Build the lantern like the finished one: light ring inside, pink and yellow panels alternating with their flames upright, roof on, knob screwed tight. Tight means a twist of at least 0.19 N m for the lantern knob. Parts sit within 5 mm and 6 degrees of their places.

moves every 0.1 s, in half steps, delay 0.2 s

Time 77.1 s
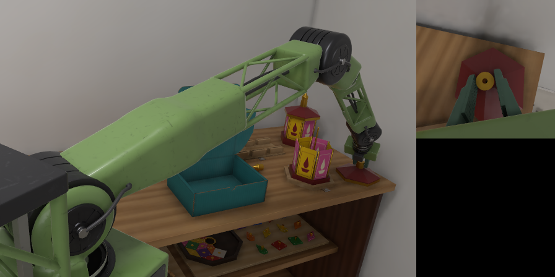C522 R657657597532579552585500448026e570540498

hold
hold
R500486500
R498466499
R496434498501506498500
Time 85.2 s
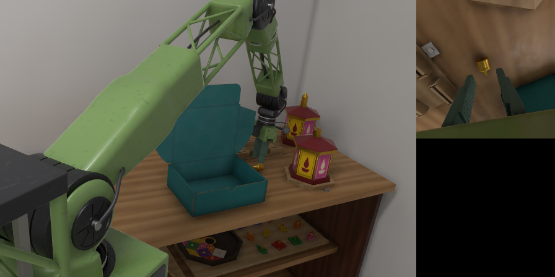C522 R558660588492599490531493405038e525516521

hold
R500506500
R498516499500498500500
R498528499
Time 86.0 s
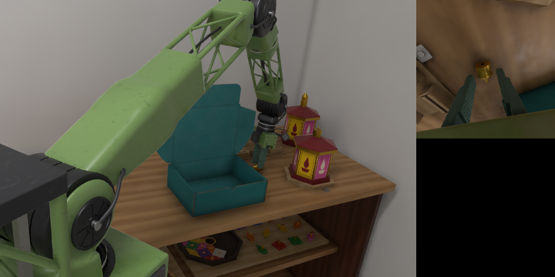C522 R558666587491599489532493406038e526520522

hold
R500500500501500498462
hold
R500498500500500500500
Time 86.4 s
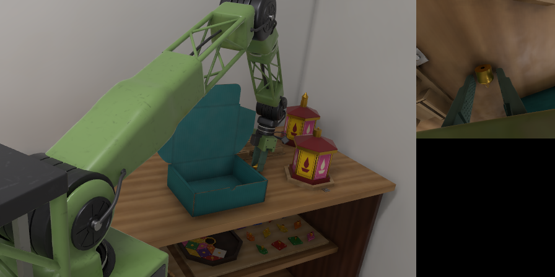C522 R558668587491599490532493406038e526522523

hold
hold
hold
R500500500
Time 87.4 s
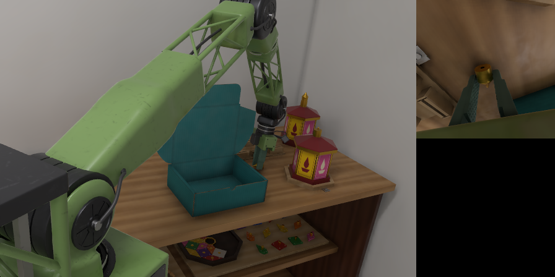C522 R558666588491599490532493406026e526521523

R503458520519524519500
R504456522519526519500
R506458523519526519500
R509460523519526519500
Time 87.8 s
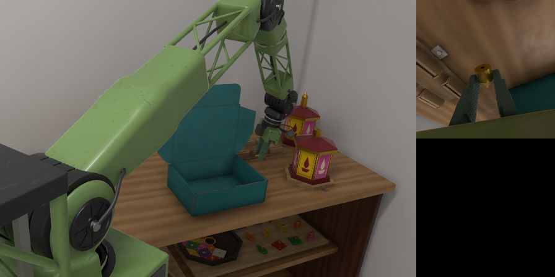C522 R558657591480598503518506402026e529515518

R509458523521526520500
R510456523520526522500
R514456521518526521500
R515456519519526519500
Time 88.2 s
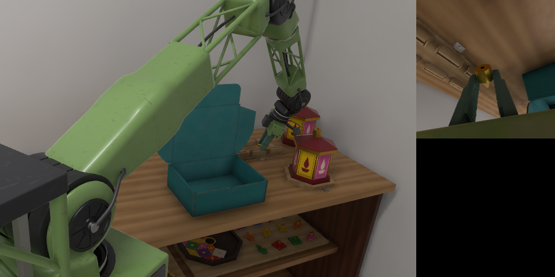C522 R560648596468592522497522402026e534510512

R513456518519526519500
R517454516519526519500
R518454514519524519500
R519454512519524519500
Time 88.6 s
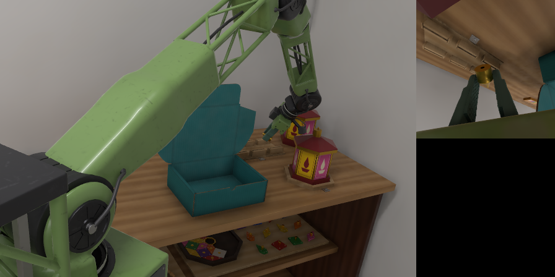C522 R563638600461583541474532409026e539506507

R520456508519526519500
R520456506519526519500
R521454502519526519500
R525456500519526519500
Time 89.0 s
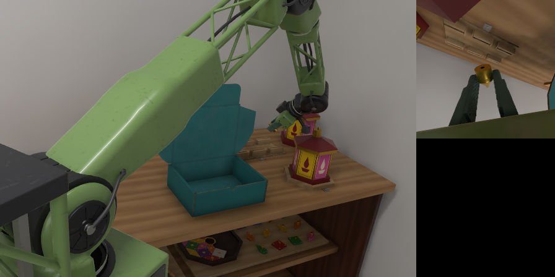C522 R567628603460570559452539421026e543502501

R527458496519526519500
R528460494519524519500
R530460491519524519500
R530462486521526520500
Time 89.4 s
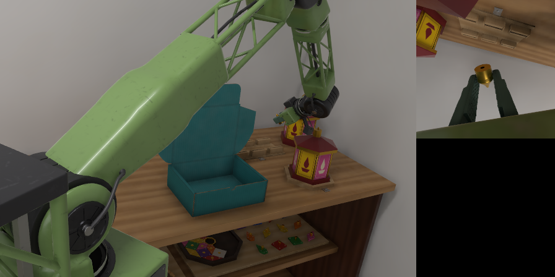C522 R572619602464554576432541439026e546498496

R532466485519526519500
R534472482519526519500
R536476478519526519500
R537476477519526519500
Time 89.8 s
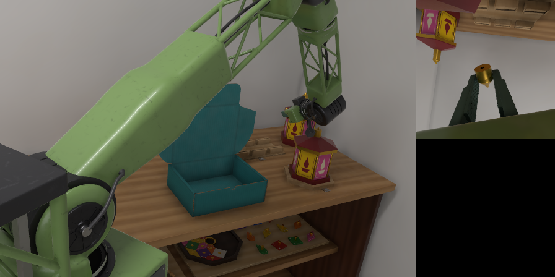C522 R579611600473538589417537459026e549496491

R539482477519524519500
R542488477519524519500
R542494477519526519500
R542496477519526519500
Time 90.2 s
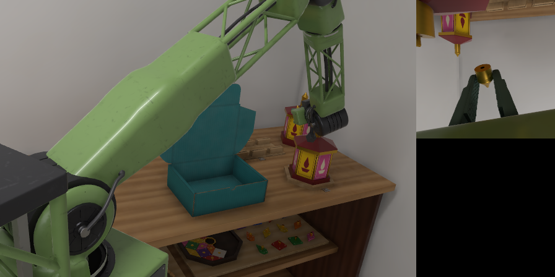C522 R588606595486521597406528481026e553495488

R543500478519526519500
R545504479519526519500
R543510482519526519500
R542516484518526516500
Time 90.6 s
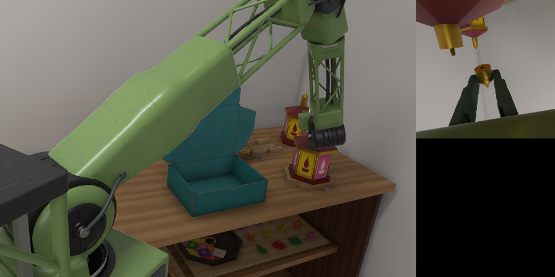C522 R598606590504507600401515503026e556499487

R535516489515520515500
R524512492511514510500
R511508497
R503504499502502501500
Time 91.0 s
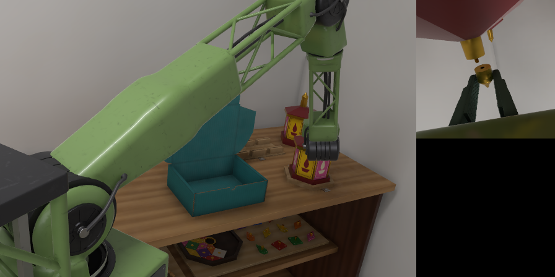C522 R606609587520496598402501520026e559506490

hold
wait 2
R500502500
R499506502
R499508502
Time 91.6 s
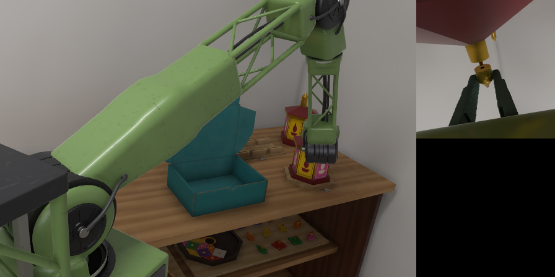C522 R607610586522495597402500522026e560508491

R500508500
R500508500
R500510500
hold
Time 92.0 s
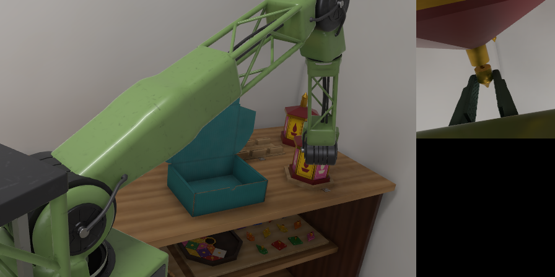C522 R607611586522495597402500522026e560509491

hold
hold
R500500500500502500518
hold
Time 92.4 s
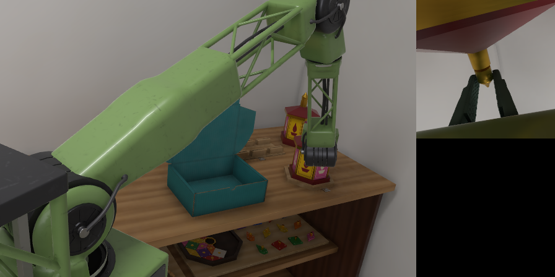C522 R606613586522495598402500522026e560510491

hold
hold
hold
hold
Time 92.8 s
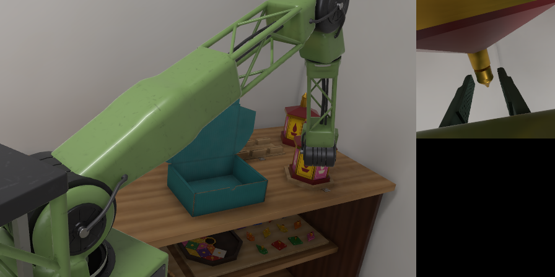C522 R607613586523495597403500523044e560510492

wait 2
R500502500491498504500
R500504500481498506500
R500502500472498506500
R501506503464498508500
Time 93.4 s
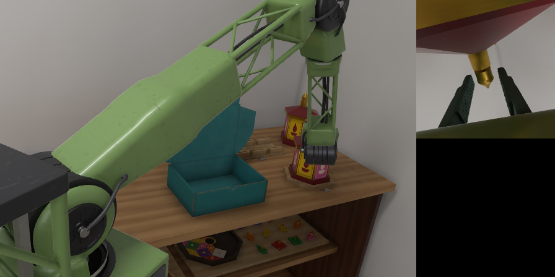C522 R607613587522500598402499522044e560509491

R500506500461500509500
R500506500461500509500
R500508500461500509500
R498508499461500509500
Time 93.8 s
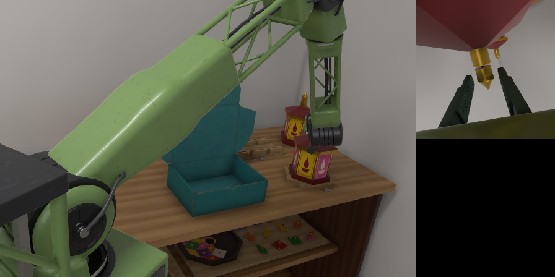C522 R606614587520526594402500521044e555498487

R496506498461500509500
R499506497462500507500
R499508497467500507500
R499506497471500507500
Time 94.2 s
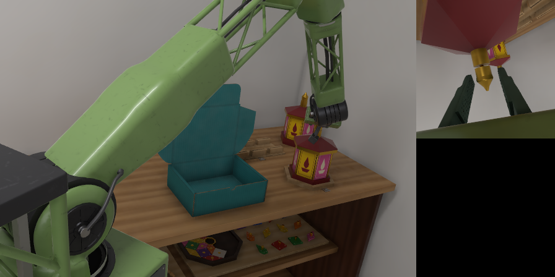C522 R606616586518553583402499521044e550489485

R499504497474500507500
R501504498478500504500
R501504498482500504500
R499504497484500505500
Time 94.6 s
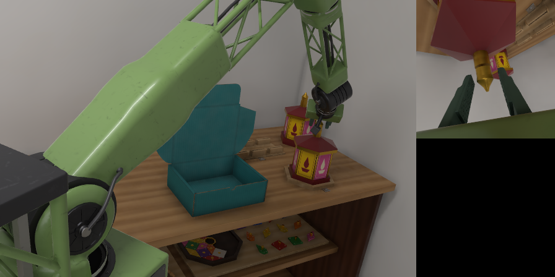C522 R606617586515569570402499521044e546486485

R499502497485500503500
R496502498483500502500
R498502499483500502500
R499502497485500503500
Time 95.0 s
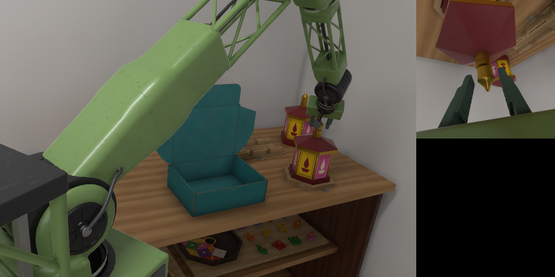C522 R606618585513578561402499521044e545485486

R499504497485500503500
R499504497485500503500
R499504497482500504500
R498504495479500505500
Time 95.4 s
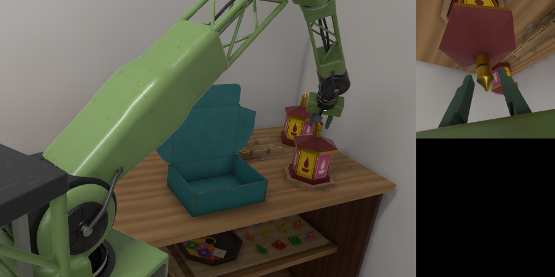C522 R606618585511585552402500521044e544486487

R498504495478500507500
R498504495474500507500
R500504496469500507500
R498504495465500506500
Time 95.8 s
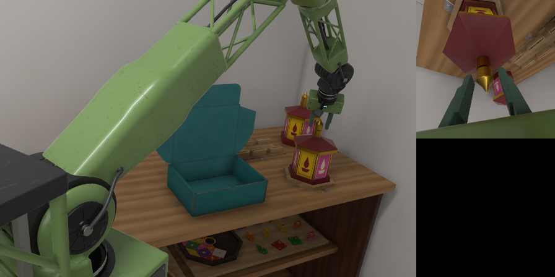C522 R606619584507592538402499521044e543488490

R498504490462500507500
R500502491464500508500
R498502495469500507500
R498502495479500505500
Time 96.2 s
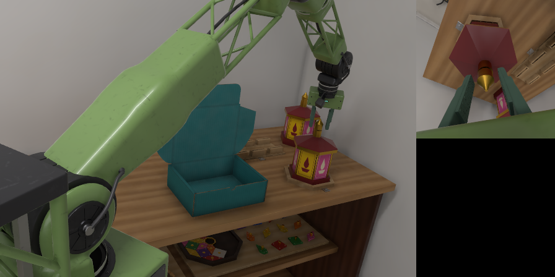C522 R606619582502599513402500521044e543495496

R499500497490500502500
hold
hold
hold
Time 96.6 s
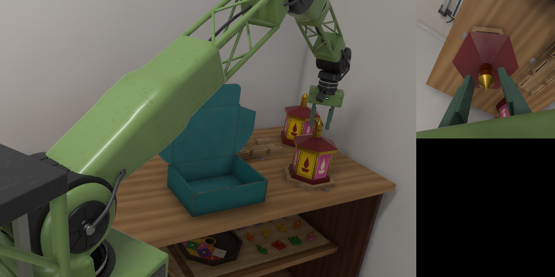C522 R606619582500600500402500521044e544502500

hold
R500500500500500500491
hold
hold
hold
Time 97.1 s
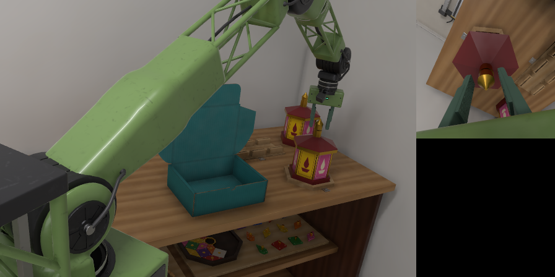C522 R606620582500600500402500521042e543502501

R500500500500488500500
R500500500500458500500
R500500500500432500500
R500500500500422500500
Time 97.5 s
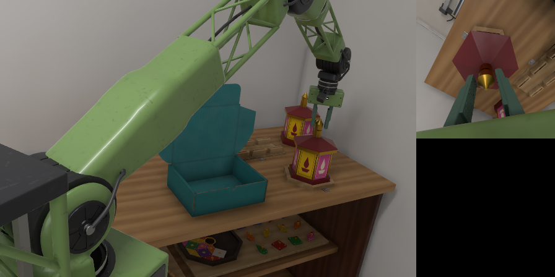C522 R606620582500600500401500514035e543502501

R500500500500420500500
R500500500500418500500
R500500500500418500500
R500500500500418500500
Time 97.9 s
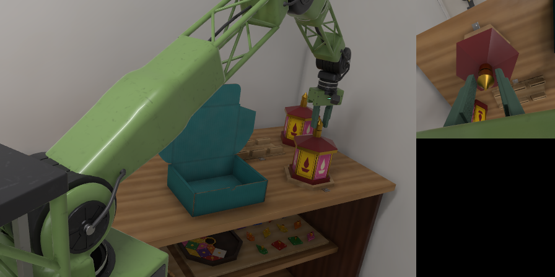C522 R606620582500600500410500456035e543502501

R500500500500418500500
R500500500500418500500
R500500500500418500500
R500500500500420500500
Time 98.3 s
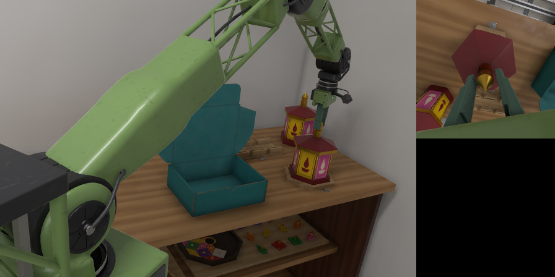C522 R606620582500600500453500412035e543502501

R500500500500420500500
R500500500500418500500
R500500500500418500500
R500500500500418500500
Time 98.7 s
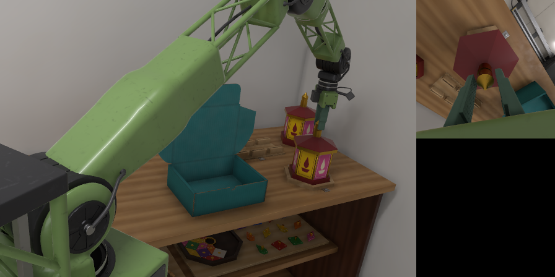C522 R606620582500600500512500401035e543502501

R500500500500418500500
R500500500500418500500
R500500500500418500500
R500500500500420500500
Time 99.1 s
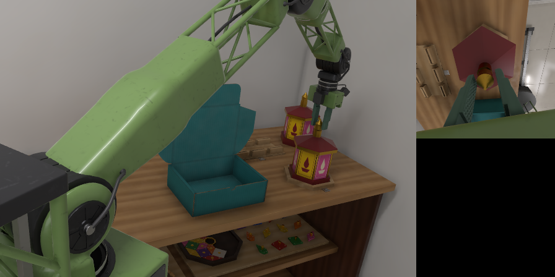C522 R606620582500600500568500426035e543502501

R500500500500420500500
R500500500500418500500
R500500500500418500500
R500500500500418500500
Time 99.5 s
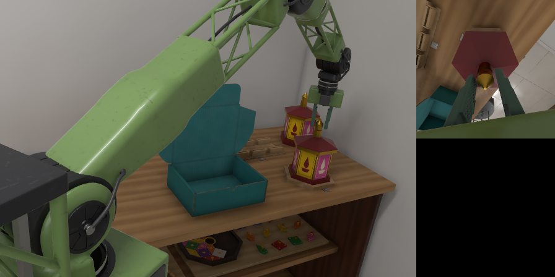C522 R606620582500600500598500479035e544502501

R500500500500418500500
R500500500500418500500
R500500500500418500500
R500500500500420500500
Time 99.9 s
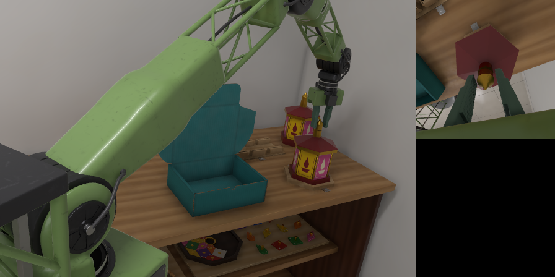C522 R606620582500600500592500540035e544502501

R500500500500420500500
R500500500500418500500
R500500500500418500500
R500500500500418500500
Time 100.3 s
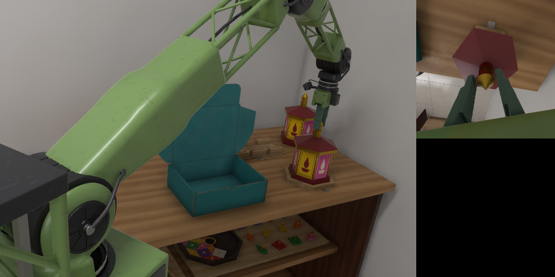C522 R606620582500600500552500586035e544502501

R500500500502418501500
R500500500502418501500
R500500500500418500500
R499500502501418498500
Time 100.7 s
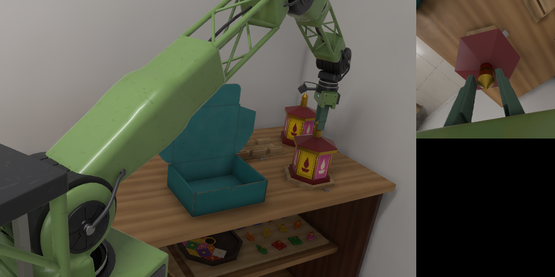C522 R605620582499600500492500600035e544502501

R500500500501422498500
R501498498500448500500
R500500500500478500500
R500502500500496500500
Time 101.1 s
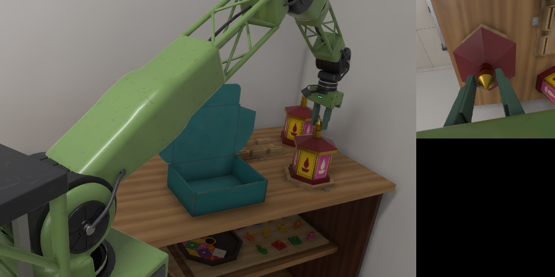C522 R605619582500600500439500579035e543502501

R500500500500500500486
hold
hold
hold
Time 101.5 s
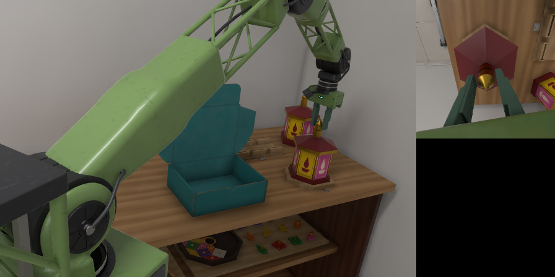C522 R606620582500600500435500576033e543502501

hold
hold
R500498500500504500493
R500498500500528500504
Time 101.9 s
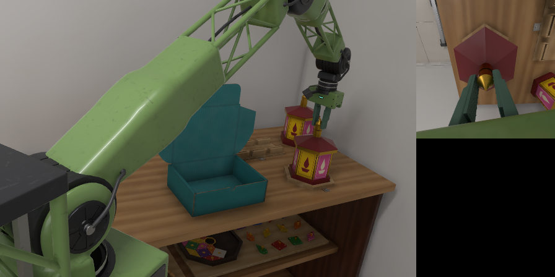C522 R605620582500600500435500576026e543502501

R500498500500560500500
R500498500500578500500
R500498500500582500500
R500498500500582500500
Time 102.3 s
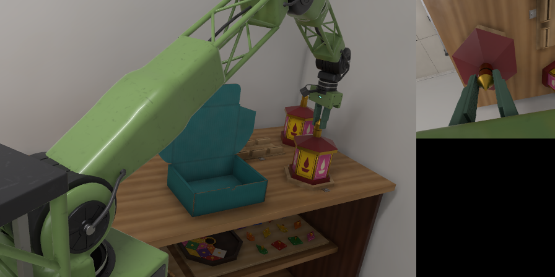C522 R605620582500600500460500592026e543502501

R500498500500582500500
R500498500500582500500
R500498500500582500500
R500498500500582500500
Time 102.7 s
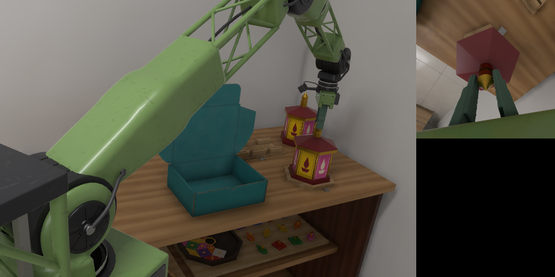C522 R605620582500600500521500598026e543502501

R501498498500582500500
R501498498500582500500
R500498500500582500500
R500498500500582500500
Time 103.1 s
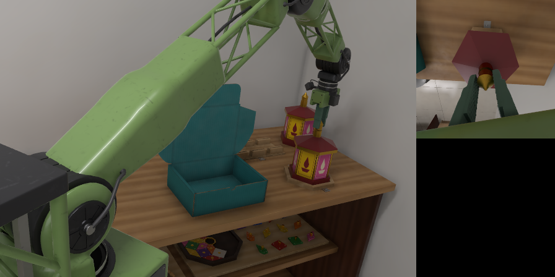C522 R606620582500600500574500567026e543502501

R500498500500582500500
R500498500500582500500
R500498500500582500500
R500498500500582500500
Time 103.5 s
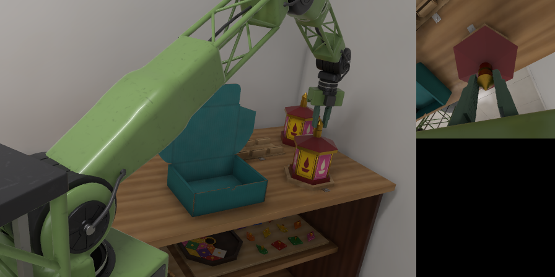C522 R606620582500600500599500511026e544502501

R500498500500582500500
R498498499500582500500
R498498499500582500500
R500500500499582502500
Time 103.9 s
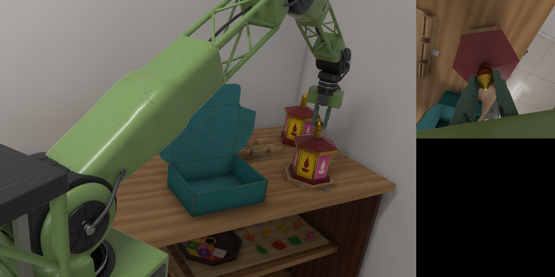C522 R606620582500600500587500451026e544502501

R500500500499582502500
R500500500500582500500
R499500502500582500500
R499500502500582500500
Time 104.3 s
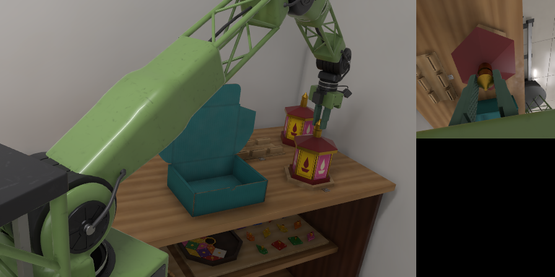C522 R606620582500600500543500410026e544502501

R500500500500582500500
R500500500500582500500
R500500500500582500500
R500500500500580500500
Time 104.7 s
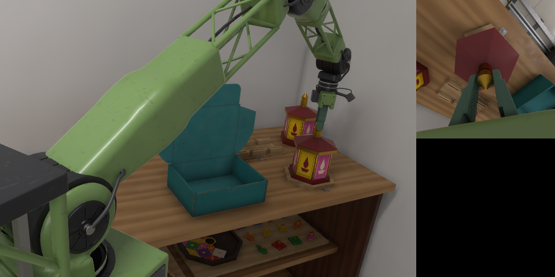C522 R605620582499600500482500402026e544502501

R500500500500580500500
R500500500500582500500
R500500500500582500500
R500500500500582500500
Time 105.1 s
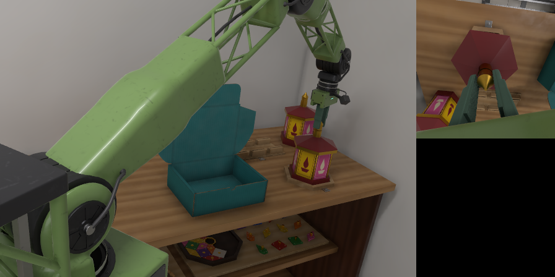C522 R605620582500600500429500430026e544502501

R500500500500582500500
R500500500499582502500
R500500500499582502500
R500500500500582500500
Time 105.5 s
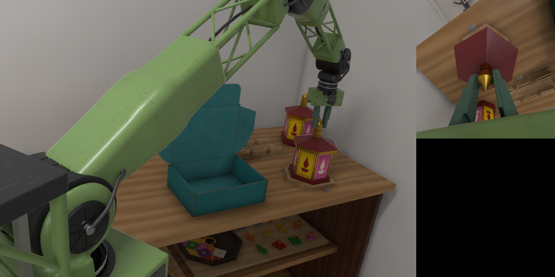C522 R605620582500600500401500484026e544502501

R500500500500576500500
R500500500499548502500
hold
R502500501500502500500
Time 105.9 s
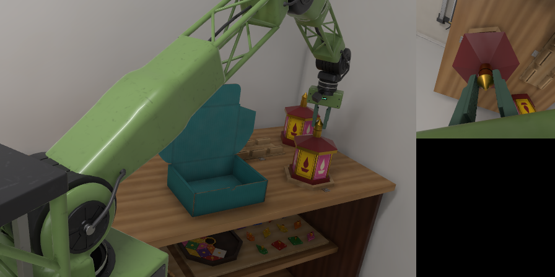C522 R605620582500600500408500540026e544502501

hold
hold
hold
hold
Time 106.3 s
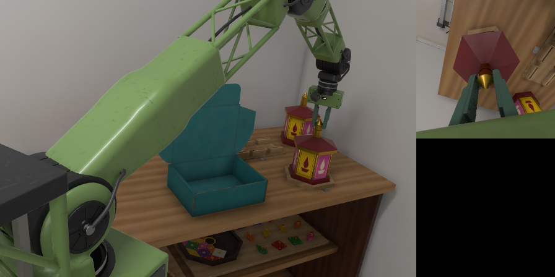C522 R605620582500600500410500543026e544502501

R500500500500500500510
R500500500500500500509
hold
hold
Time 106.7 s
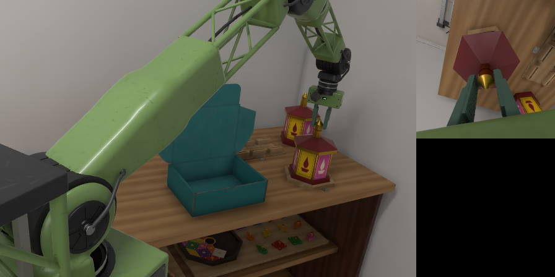C522 R605620582500600500410500543034e544502501

R500500500500492500500
R500500500500462500500
R500500500500434500500
R500500500500420500500
